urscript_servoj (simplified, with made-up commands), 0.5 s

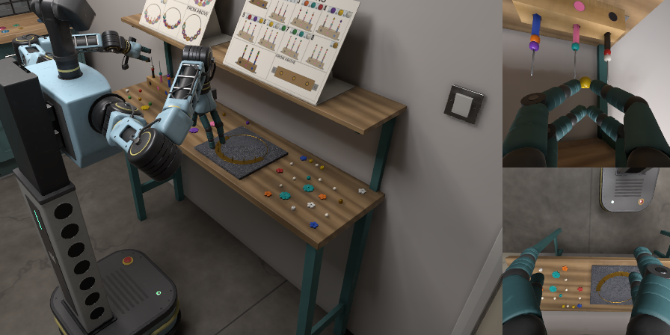R joints 66 110 -29 136 124 -109 -54, 250 -348 1072, 0 0 -100, 0 100 0, 112, tips 19 -66 131, 19 66 131, -19 66 131, -19 -66 131. L joints 55 89 -57 115 -138 50 151, 567 454 994, 81 23 -54, -28 96 -1, 9, tips 19 12 131, 19 -14 131, -19 -7 130, -19 8 130. Torso joints 636. Base. Camera -382 -1200 1706, 57 58 -58, 72 -69 1
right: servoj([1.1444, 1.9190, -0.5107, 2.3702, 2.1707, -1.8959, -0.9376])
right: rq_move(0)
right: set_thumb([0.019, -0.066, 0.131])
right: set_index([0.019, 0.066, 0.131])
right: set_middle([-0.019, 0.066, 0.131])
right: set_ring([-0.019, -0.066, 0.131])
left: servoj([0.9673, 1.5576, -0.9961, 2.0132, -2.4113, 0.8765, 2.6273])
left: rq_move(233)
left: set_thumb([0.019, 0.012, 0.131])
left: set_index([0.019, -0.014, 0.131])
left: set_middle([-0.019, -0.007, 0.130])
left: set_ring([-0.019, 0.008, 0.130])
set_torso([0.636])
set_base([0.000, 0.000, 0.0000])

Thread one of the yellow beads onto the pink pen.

right: servoj([1.1441, 1.9181, -0.5099, 2.3702, 2.1709, -1.8962, -0.9367])
left: rq_move(255)
left: set_thumb([0.019, 0.009, 0.130])
left: set_index([0.021, -0.009, 0.129])
left: set_middle([-0.019, -0.006, 0.129])
left: set_ring([-0.019, 0.008, 0.129])
set_base([0.000, 0.010, 0.0001])
